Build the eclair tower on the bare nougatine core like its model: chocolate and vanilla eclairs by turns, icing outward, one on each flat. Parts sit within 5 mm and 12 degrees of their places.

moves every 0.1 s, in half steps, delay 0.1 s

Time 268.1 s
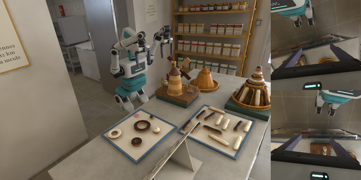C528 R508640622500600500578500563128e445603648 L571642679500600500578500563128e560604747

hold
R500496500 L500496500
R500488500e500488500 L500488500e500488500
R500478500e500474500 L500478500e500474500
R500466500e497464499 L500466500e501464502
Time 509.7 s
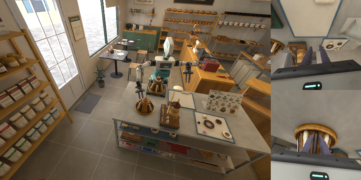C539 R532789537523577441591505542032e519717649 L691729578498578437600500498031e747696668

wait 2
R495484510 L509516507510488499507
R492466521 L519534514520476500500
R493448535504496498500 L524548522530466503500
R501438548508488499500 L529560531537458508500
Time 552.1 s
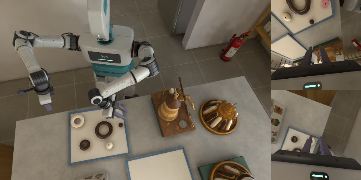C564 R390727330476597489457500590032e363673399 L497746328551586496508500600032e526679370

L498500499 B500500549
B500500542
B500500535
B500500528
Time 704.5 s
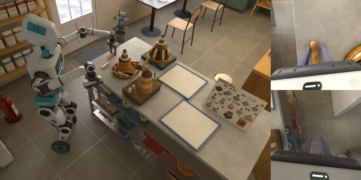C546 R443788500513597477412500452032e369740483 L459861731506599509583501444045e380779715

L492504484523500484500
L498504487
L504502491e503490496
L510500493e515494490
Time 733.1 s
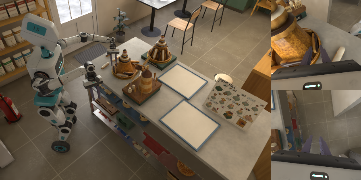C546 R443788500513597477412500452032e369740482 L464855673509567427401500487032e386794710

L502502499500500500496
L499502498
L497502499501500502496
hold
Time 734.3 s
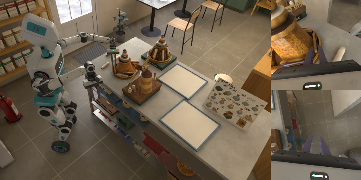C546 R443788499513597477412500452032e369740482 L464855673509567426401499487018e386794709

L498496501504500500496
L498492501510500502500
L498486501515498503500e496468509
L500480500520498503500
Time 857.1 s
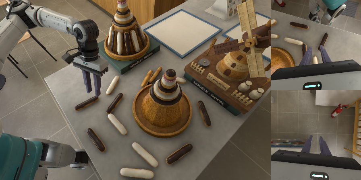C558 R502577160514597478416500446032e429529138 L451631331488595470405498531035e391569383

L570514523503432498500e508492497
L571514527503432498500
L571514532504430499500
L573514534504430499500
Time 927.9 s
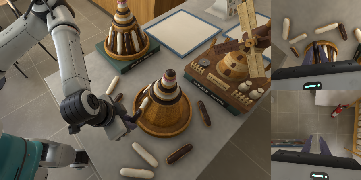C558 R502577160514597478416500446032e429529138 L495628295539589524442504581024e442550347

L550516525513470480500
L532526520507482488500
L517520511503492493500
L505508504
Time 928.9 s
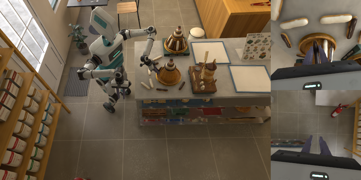C558 R456815427497597474401500510032e385768455 L544871535556583501490506599024e526791603

L519530500
L521536500
L516530501
L510522501
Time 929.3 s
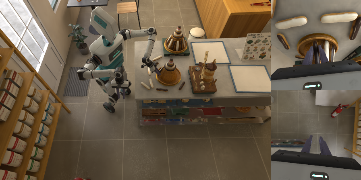C558 R456816427497597474401500510032e385768455 L548877535556583501490506599024e527795603

L506512502
L504506501
L502504501500500500510
L502502501500500500507
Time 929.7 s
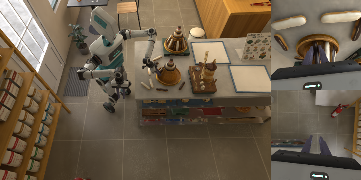C558 R456815427497597474401500510032e385768455 L549879536556583501490506599024e527796603

hold
hold
hold
hold
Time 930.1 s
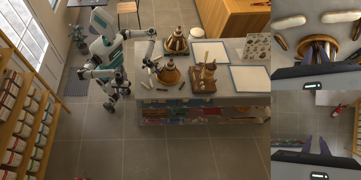C558 R456815427497597474401500510032e385768455 L549879536556583501490506599031e527796603

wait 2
L490484499
L478468497
L464452493499496504500
L455448490499488510500
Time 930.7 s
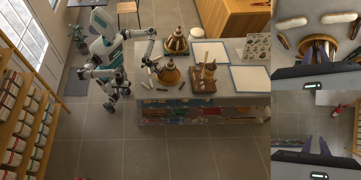C558 R456815427497597474401500510032e385768455 L545873535555583501489506599031e526793603

L453468483495470522500
L455494475490454532506
L460512473483448534500e498514474
L466520470479446533500
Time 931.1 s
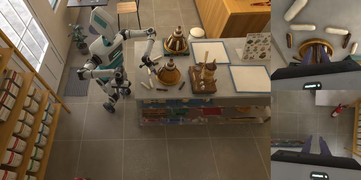C558 R456816427497597474401500510032e385768455 L535870530536593508458508591031e525793597

L469522467473446531500
L471524466470448528500
L475520467467450525500
L477518467465450523500
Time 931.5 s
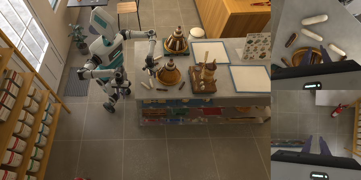C558 R456816427497597474401500510032e385768455 L528875523513599497425512565037e527799599

L478512470462450519500
L481506473460452519500
L485498476458454518500
L490494478456456519500
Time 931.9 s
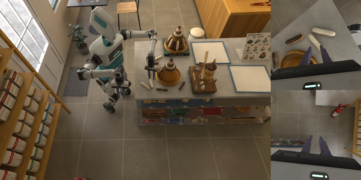C558 R456816427497597474401500510032e385768455 L524876517504596471405513529037e529805611

L496490480454456519500
L500494481455458517500
L502500482460462512500e497526554
L504508482465468510500
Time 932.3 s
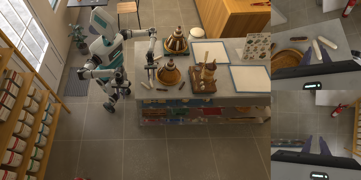C558 R456816427497597474401500510032e385768455 L524875513507582443400505495037e530812625

L501520484475478507500
L502530488486488504500
L501522492
L501508498498498499500
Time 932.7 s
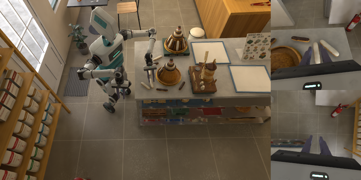C558 R456815427497597474401500510032e385768455 L524880510511575434401500484037e529817628

hold
hold
hold
L504518493
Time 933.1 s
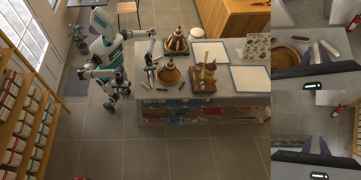C558 R456815427497597474401500510032e385768455 L524880510511574434401500483037e529818628

L506534487
L504538489500498500500
L502530492500498500496
L501518496
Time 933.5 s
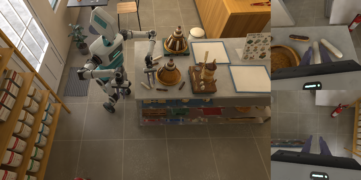C558 R456816427497597474401500510032e385768455 L525887508512574434402500482037e529822625

L501512498
hold
L500502500
hold
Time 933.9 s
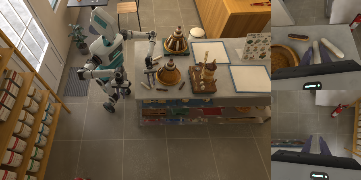C558 R456815427497597474401500510032e385768455 L525888507512574434402500482037e529823625

hold
L500500500500500500496
hold
L500502500500500500496
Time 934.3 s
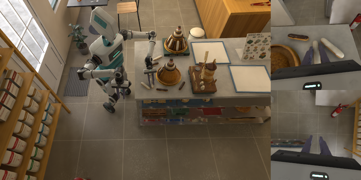C558 R456815427497597474401500510032e385768455 L525888507512574434402500483029e529823625

hold
L500502500500500500496
hold
L500498500500500500496
L500482500
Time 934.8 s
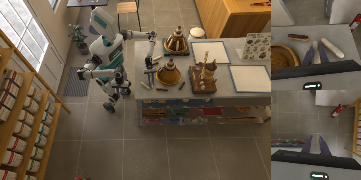C558 R456815427497597474401500510032e385768455 L525888508512574434402500483026e529823625

L502462501502500501500e503472503
L500446500507504498496e505454491
L499442502516512497500e505448483
L500464506532522493500
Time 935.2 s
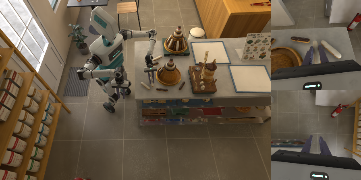C558 R456816427497597474401500510032e385768455 L525878508510578438401502486025e530815623

L501488511545532489500
L504504514550538487500
L509506518552540487500
L517498520552542487500
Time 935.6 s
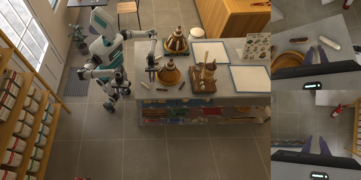C558 R456815427497597474401500510032e385768455 L526878511505594467402511516024e529806607

L525486521550542489500
L533474521549544486500
L539466521548546482500
L546460519545546477500
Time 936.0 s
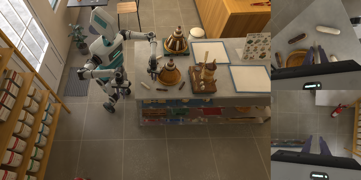C558 R456815427497597474401500510032e385768455 L533872515510599502414508551024e524799589

L553460519542546474500
L555470520536542472500
L555486520528538473500
L545512517517526480500
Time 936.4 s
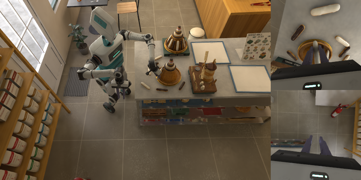C558 R455816427497597474401500510032e385768455 L545866520533592521436505577024e518795580

L532528512510514489500
L517522507
L505508504501502498500
hold
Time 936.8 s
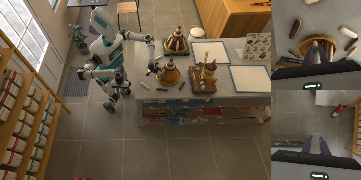C558 R456816427497597474401500510032e385768455 L549870521540589523441505581024e518796580

hold
hold
L507516504
L514530509
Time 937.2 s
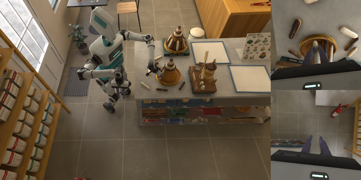C558 R455815427497597474401500510032e385768455 L550871522540589523442505581024e519797580

L517534512
L514530509
L508522507
L505514504
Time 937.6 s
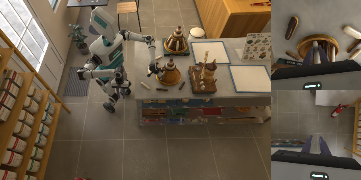C558 R456816427497597474401500510032e385768455 L553878524540589523441505581024e520800581

L503506503
L502504501500500500510
L502504501500500500507
hold
hold
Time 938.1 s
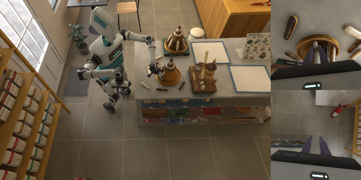C558 R455815427498597474401500510032e385768455 L553879524540589523442506581025e520801581

hold
L500500500
hold
hold
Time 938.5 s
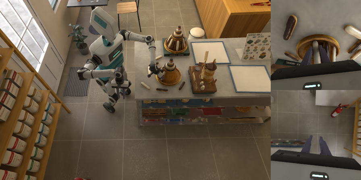C558 R456815427497597474401500510032e385768455 L553879524540589523442505581032e520801581

hold
L491484495
L480466489
L467446485499498502500
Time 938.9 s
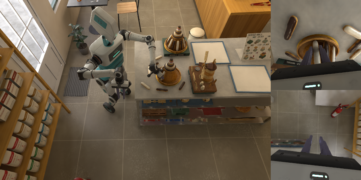C558 R456815427497597474401500510032e385768455 L551876523540589523442506581032e520799581

L454436494496492505500
L433436525492480512500
R497498503500502500500 L417442562488468517506e518456567
R481484515500510500500 L411446581483460520500e525460592
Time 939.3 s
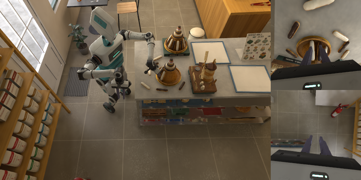C558 R455815427497597474401500511032e385768455 L537862528530593522431505572032e521790588

R462470526500520500500 L412450585481458521500e523468604
R454464533500526500500 L414446584479458520500
R452466533500526500500 L414438578479458519500
R452466531500526500500 L413438575477460518500
